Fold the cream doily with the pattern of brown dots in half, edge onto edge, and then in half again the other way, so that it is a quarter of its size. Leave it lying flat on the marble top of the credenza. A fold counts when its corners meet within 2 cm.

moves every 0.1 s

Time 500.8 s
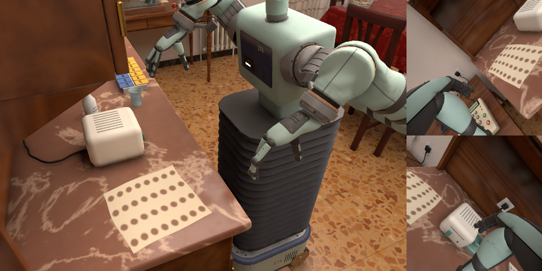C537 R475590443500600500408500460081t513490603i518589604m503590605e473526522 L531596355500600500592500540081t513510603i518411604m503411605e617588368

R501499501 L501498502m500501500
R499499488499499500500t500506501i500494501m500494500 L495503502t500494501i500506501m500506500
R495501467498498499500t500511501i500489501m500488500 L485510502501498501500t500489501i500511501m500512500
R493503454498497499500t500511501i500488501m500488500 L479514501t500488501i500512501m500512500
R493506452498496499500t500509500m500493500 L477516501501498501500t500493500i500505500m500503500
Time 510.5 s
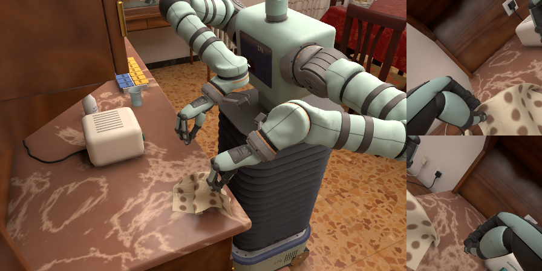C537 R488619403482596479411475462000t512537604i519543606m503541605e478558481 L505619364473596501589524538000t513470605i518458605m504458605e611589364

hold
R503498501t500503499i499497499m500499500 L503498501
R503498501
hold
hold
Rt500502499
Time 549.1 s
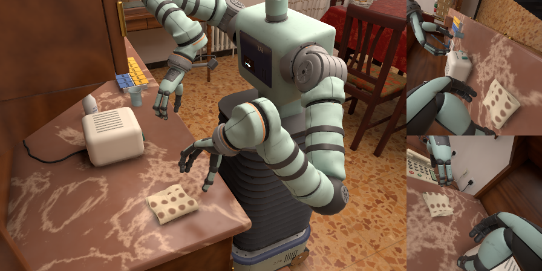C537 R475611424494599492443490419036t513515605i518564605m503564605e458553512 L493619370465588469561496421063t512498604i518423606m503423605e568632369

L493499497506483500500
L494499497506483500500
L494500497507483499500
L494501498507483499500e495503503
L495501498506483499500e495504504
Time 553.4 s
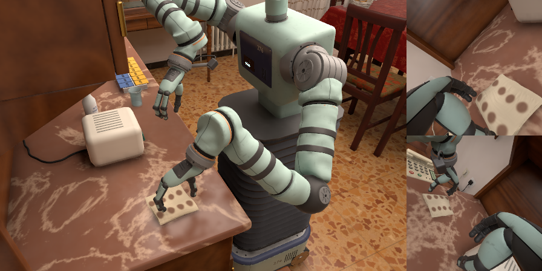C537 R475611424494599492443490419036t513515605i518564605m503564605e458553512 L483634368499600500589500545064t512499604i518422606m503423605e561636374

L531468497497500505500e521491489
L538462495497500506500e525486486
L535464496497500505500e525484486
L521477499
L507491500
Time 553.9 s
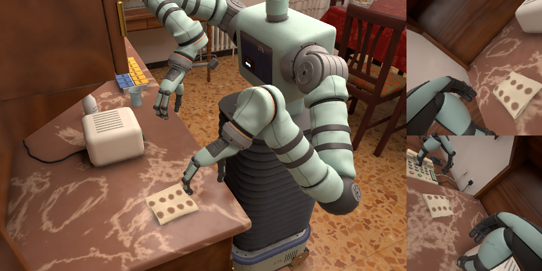C537 R476611424494599492443490419036t513515605i518564605m503564605e458553512 L498619366491599495589510545064t512499604i518422606m503423605e573630368

L501498501500500500500
hold
hold
hold
hold
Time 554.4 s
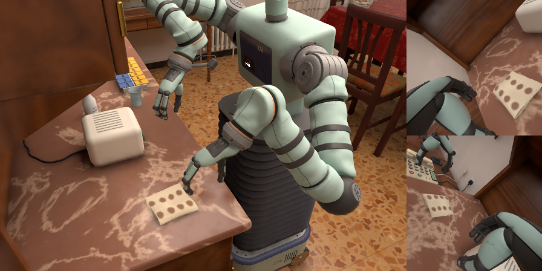C537 R475611424494599492443490419036t513515605i518564605m503564605e458553512 L498619365491599495589510545064t512499604i518422606m503423605e573630368

hold
hold
hold
hold
hold
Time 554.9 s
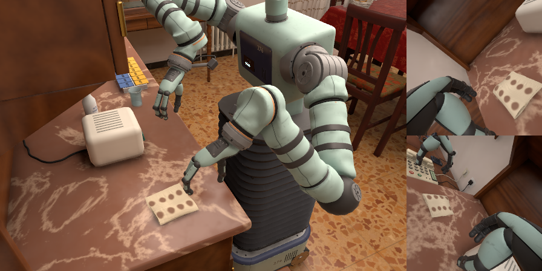C537 R475611424494599492443490419036t513515605i518564605m503564605e458553512 L498619365491600496589510545064t512499604i518422606m503423605e573630368

hold
hold
hold
hold
hold
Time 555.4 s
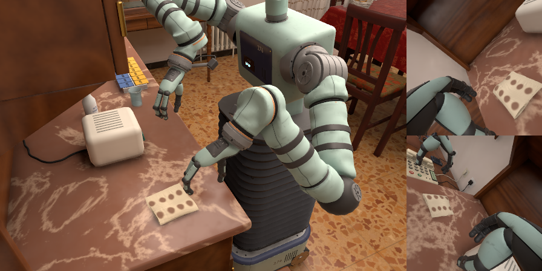C537 R475611424494599492443490419036t513515605i518564605m503564605e458553512 L498619365491600495589510545064t512499604i518422606m503423605e573630368

done
